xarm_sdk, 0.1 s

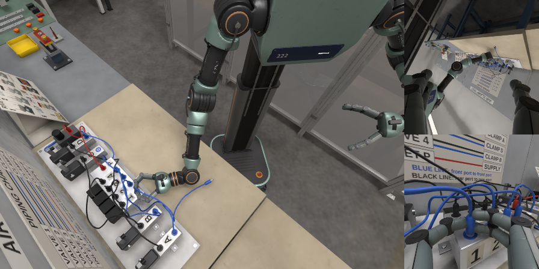R 368 -620 901, 17 -98 1, -98 -17 10, 6, tips 0 -14 130, 12 8 130, -12 9 132. L 299 192 1130, -23 -91 -34, 93 -10 -36, 126, tips 0 75 145, 12 -74 147, -12 -74 147. Base. Camera 653 -399 1780, -50 8 -86, 12 99 2
right.set_servo_cartesian([367.7, -619.5, 900.7, 86.3, -84.0, 13.6])
right.set_gripper_position(41)
right.move_thumb(0.0, -14.3, 129.6)
right.move_index(11.5, 8.4, 130.5)
right.move_middle(-11.5, 9.4, 131.6)
left.set_servo_cartesian([298.8, 191.7, 1130.3, -133.6, 60.2, 126.2])
left.set_gripper_position(850)
left.move_thumb(0.0, 75.1, 145.5)
left.move_index(11.5, -74.1, 146.5)
left.move_middle(-11.5, -74.1, 146.5)
base.move(0.0, 0.0, 0.0)

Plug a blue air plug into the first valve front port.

right.set_servo_cartesian([365.6, -614.6, 882.1, 96.9, -83.8, 3.1])
right.set_gripper_position(0)
right.move_thumb(0.0, 5.3, 115.6)
right.move_index(11.5, -7.9, 120.4)
right.move_middle(-11.5, -8.8, 119.5)
left.set_servo_cartesian([300.1, 189.5, 1130.5, -133.4, 60.0, 126.4])
base.move(0.0, 0.1, 0.0)
